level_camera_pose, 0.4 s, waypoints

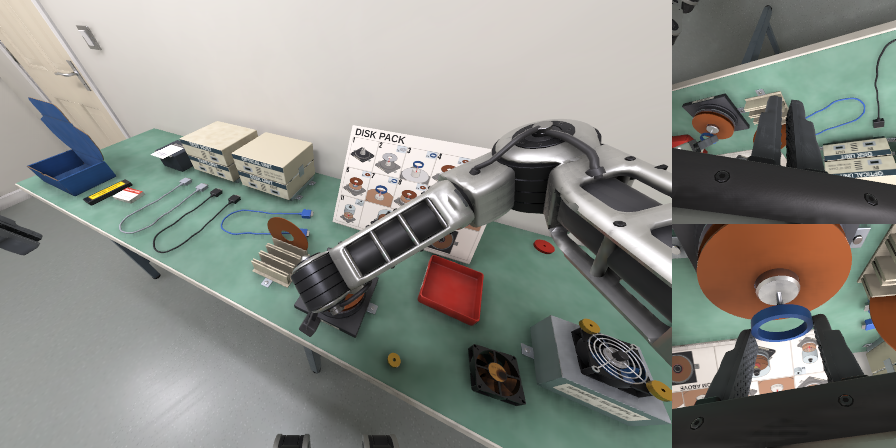R 7 423 271, 13 80 59, -98 0 21, 49. L -416 228 191, 25 95 16, -54 0 84, 6. Base. Head 0 46. Camera 531, 0 72 70, 100 0 0
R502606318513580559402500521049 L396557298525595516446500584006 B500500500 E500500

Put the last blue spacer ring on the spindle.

R502610318512580559402500520039 L396557298525595516446500584008
